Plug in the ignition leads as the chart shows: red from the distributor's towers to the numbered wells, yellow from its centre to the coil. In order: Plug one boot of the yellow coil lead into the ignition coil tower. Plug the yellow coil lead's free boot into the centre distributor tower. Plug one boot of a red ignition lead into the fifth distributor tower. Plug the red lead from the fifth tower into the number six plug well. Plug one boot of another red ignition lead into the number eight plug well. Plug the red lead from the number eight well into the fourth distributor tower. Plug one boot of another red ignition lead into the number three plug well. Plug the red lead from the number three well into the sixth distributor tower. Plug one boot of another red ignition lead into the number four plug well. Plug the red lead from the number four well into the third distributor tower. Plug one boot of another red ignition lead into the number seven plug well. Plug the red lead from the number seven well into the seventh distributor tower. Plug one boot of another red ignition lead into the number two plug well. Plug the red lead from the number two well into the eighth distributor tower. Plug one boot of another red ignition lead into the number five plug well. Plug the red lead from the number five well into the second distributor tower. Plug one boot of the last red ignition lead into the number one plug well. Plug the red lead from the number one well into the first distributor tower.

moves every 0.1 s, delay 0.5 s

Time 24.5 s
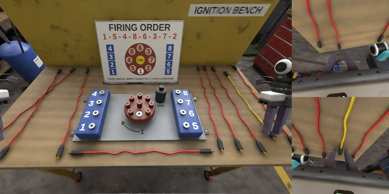C550 R631619299502582443600500504017e625532268 L368603287497576436600500496038e371526259 E500550

R500495500
R499490500
R496483500504499501500
R492478500508497503500
R487473500514495506500
R481471501520493509500
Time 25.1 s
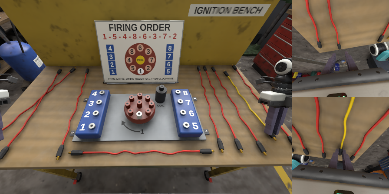C550 R631618298502582443600500504016e625532268 L368603287497576436600500496038e371526259 E500550

R477471501525491511500
R475473501527490512500
R475474500527490512500
R475474499527490512500
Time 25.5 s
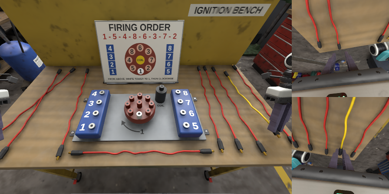C550 R627609299501589455600504509016e631528257 L368603287497576435600500496038e371526259 E500550

R475474499527490512500e499535444
R475475499527490512500e493539450
R472477501525490511500e490535459
R467480504523491510500e488528469
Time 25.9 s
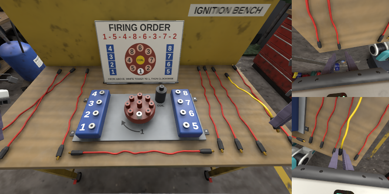C550 R617597299490599493596512527016e638533230 L368603287497576435600500496038e371526259 E500550

R460486509518493508500e492519482
R453490513513494507500e497508497
R447494518509494506500e504495511
R444496521506494506500e508483524
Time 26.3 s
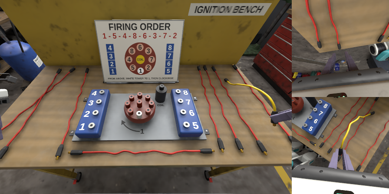C550 R606585299472591530588512546016e636548209 L367602287497576436600500496038e371526259 E500550

R442497521503494506500e510475534
R443497522503493505500
R445498525503494504500
R446499528504496504500
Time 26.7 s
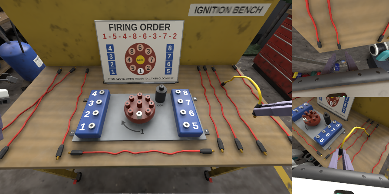C550 R589581303461581544583510555016e634553205 L368602287497576436600500496038e371526259 E500550

R447499531507499503500
R449500534511501502500
R450500535512503501500
R451501535512503502500
